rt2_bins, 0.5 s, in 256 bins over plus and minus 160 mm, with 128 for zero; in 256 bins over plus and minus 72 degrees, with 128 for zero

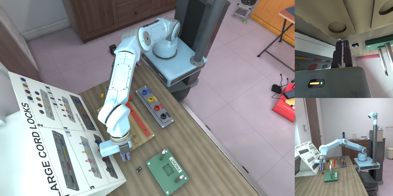R 631 502 20, 11 47 -88, -97 23 1, 5. Base. Camera 682 671 695, -32 -43 -85, -83 55 4

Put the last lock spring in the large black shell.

0 95 108 155 128 128 147 248 128 128 128
